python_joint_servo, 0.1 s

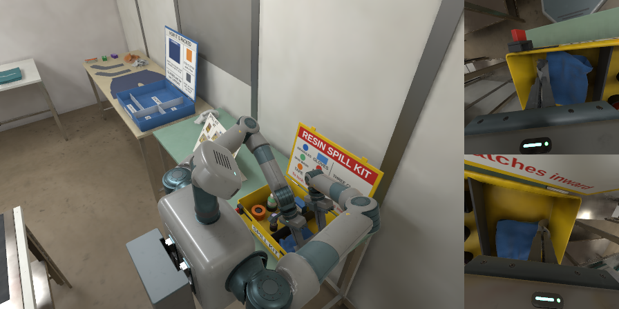R joints 88 -2 -113 72 -87 93 75, 600 -12 975, -8 -42 -90, 0 -91 42, 4. L joints 91 25 -120 124 -122 43 -68, 466 -12 974, 9 -42 -90, 0 91 -42, 5. Torso joints 853. Base. Camera -166 -483 2094, 42 66 -63, 83 -56 -4
right.servo_j([1.532, -0.035, -1.975, 1.260, -1.524, 1.615, 1.308])
right.gripper.move(0.004)
left.servo_j([1.587, 0.443, -2.089, 2.161, -2.121, 0.751, -1.191])
left.gripper.move(0.005)
torso.move(0.853)
base.move(0.000, 0.000, 0.000)

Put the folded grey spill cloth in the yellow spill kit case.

right.servo_j([1.526, -0.047, -1.976, 1.245, -1.526, 1.614, 1.305])
right.gripper.move(0.006)
left.servo_j([1.586, 0.454, -2.094, 2.163, -2.124, 0.746, -1.199])
left.gripper.move(0.006)
